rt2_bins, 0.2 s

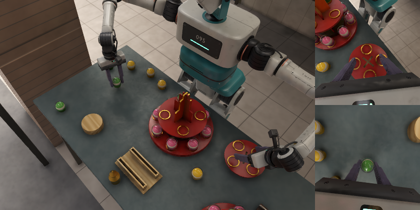R 407 -304 831, 4 13 -99, 95 -32 0, 48. L 311 417 865, -25 -47 -85, -88 47 0, 90. Base. Camera 914 458 1832, -44 -40 -80, -68 73 0

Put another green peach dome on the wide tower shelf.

0 141 165 143 129 128 122 165 128 128 128 128 128 128 75 128 128 128
